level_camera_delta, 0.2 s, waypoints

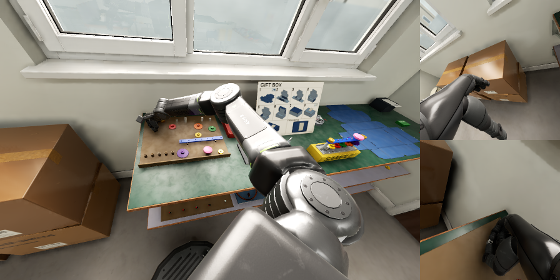R -261 558 571, -9 100 0, -70 -6 71, 1, tips 18 34 105, 19 57 107, 6 44 71, -10 40 63, -21 39 57. L -446 312 15, 0 100 0, 71 0 -70, 96, tips 15 12 123, 21 -106 124, 4 -106 125, -13 -107 122, -28 -104 102. Base. Head -46 41. Camera 559, 8 73 68, 99 -10 0

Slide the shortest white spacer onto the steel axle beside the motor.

R500498501500500500499t501506498i501494498m500500498r500500498l501500499 L500500500500500500500 B500500500
